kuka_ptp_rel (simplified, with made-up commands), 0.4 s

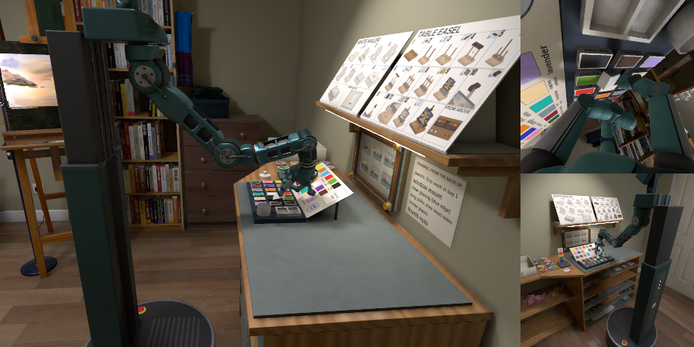R joints 5 39 69 15 -96 -160, 541 47 892, -43 43 -80, -84 13 52, 39, tips 0 30 106, 22 13 152, -24 14 152. Torso joints 674. Base. Camera 294 -1091 1361, 12 94 -32, 99 -12 3

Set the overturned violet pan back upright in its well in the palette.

PTP_REL {A1 -0.53, A2 -0.33, A3 -2.29, A4 -0.20, A5 2.70, A6 -1.96}
GRIP(38.8)
